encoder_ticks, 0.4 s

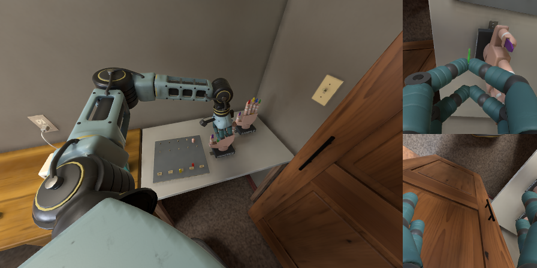R joints 161 25 -126 69 -34 115 126, 398 -189 605, 0 0 -100, 0 100 0, 112, tips 19 -66 131, 19 66 131, -19 66 131, -19 -66 131. L joints 104 57 -108 104 -86 75 105, 500 243 216, 12 -7 -99, 51 86 0, 0, tips 18 5 130, 19 -8 130, -19 -5 131, -19 5 130. Torso joints 710. Base. Head 39 46. Camera 116 52 652, 54 44 -71, 63 -78 0
3875,2338,617,2837,1660,3359,3483,112,19,-66,131,19,66,131,-19,66,131,-19,-66,131,3235,2698,819,3229,1070,2897,3240,0,18,5,130,19,-8,130,-19,-5,131,-19,5,130,710,0,0,2048,2492,2566

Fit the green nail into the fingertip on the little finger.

3875,2338,617,2836,1660,3359,3483,112,19,-66,131,19,66,131,-19,66,131,-19,-66,131,3264,2557,879,2991,1148,2989,3142,0,18,-10,123,19,14,117,-19,17,117,-19,-16,117,710,0,0,2048,2491,2566
